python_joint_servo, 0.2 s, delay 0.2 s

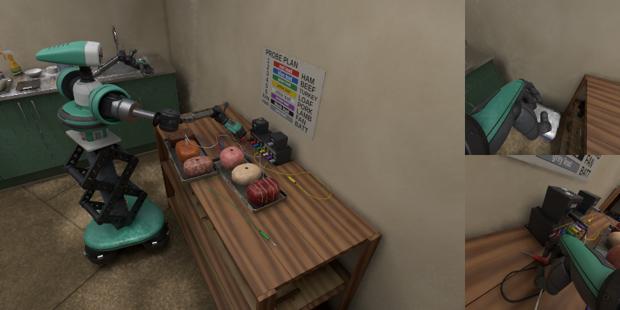R joints 75 64 -82 72 38 -62 109, 613 -556 29, 36 -1 -93, 21 -97 9, 11, tips 17 29 107, 18 66 108, 6 43 74, -10 40 66, -21 39 60. L joints 53 61 -27 117 64 -74 73, 537 210 244, 17 -57 -81, -94 -33 3, 11, tips 18 -29 106, 17 -66 108, 6 -44 74, -10 -40 66, -22 -40 59. Torso joints 264. Base. Camera -492 -1502 905, 60 55 -57, 67 -74 0
right.servo_j([1.314, 1.110, -1.432, 1.248, 0.656, -1.079, 1.907])
right.gripper.move(0.011)
right.move_thumb(0.017, 0.029, 0.107)
right.move_index(0.018, 0.066, 0.108)
right.move_middle(0.006, 0.043, 0.074)
right.move_ring(-0.010, 0.040, 0.066)
right.move_little(-0.021, 0.039, 0.060)
left.servo_j([0.924, 1.060, -0.464, 2.038, 1.123, -1.299, 1.266])
left.gripper.move(0.011)
left.move_thumb(0.018, -0.029, 0.106)
left.move_index(0.017, -0.066, 0.108)
left.move_middle(0.006, -0.044, 0.074)
left.move_ring(-0.010, -0.040, 0.066)
left.move_little(-0.022, -0.040, 0.059)
torso.move(0.264)
base.move(0.000, 0.000, 0.000)

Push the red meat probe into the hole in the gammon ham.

right.servo_j([1.301, 1.067, -1.421, 1.120, 0.685, -1.035, 1.865])
right.move_index(0.017, 0.066, 0.108)
right.move_middle(0.006, 0.044, 0.074)
left.move_little(-0.021, -0.039, 0.059)
